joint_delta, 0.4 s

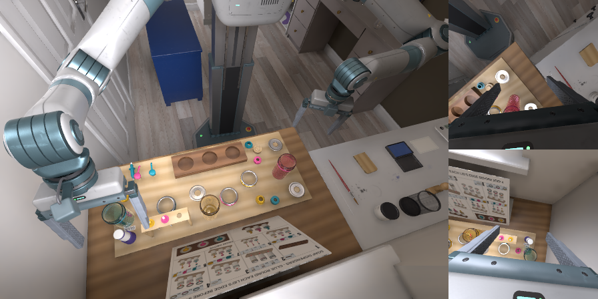R joints 50 45 -25 85 50 -97 7, 729 -478 1156, 35 -1 -94, 10 -99 5, 128. L joints 61 46 -83 126 65 -91 54, 449 198 1020, 0 0 -100, 42 91 0, 128. Torso joints 929. Base. Camera 838 -274 1656, -47 15 -87, 20 98 5

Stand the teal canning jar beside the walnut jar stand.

R522588349464633508340500 L500500500500500500500500 B500500500
